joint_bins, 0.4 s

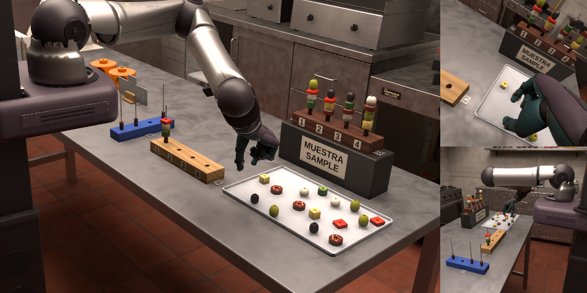R joints -10 93 -72 114 129 100 -111, 418 -189 100, -3 21 -98, 99 13 -1, 17, tips 15 24 124, 15 70 126, 7 43 74, -10 40 66, -22 39 59. Torso joints 855. Base. Camera -319 -1090 657, 54 74 -41, 82 -57 5

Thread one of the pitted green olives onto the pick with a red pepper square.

169 135 136 83 124 115 126 47 128 128 128 128 128 128 128 128 128 128 128 128 128 128 128 132 128 128 128
